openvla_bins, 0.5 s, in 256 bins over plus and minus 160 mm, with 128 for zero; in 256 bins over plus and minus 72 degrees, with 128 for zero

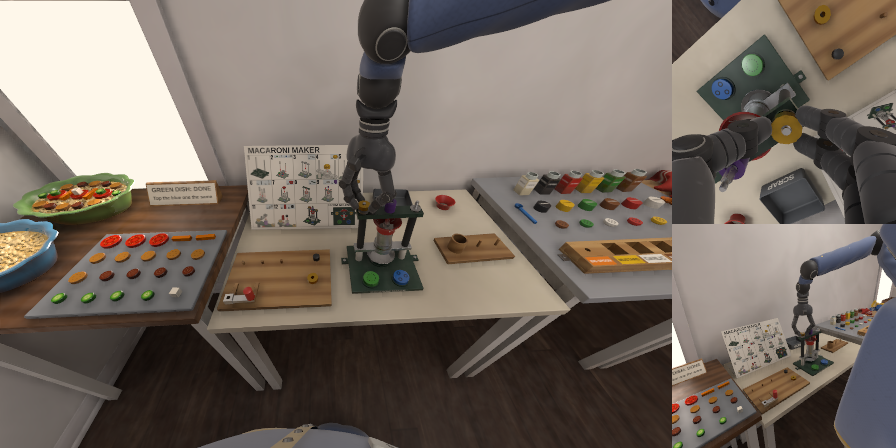R 76 -55 579, 0 74 67, -80 -40 44, 21, tips 0 -23 175, 15 21 178, -15 21 177. Head 8 42. Camera 587, 0 -74 -67

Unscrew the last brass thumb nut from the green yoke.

128 127 130 128 60 66 9 128 128 128 128 128 128 128 128 128 128 128
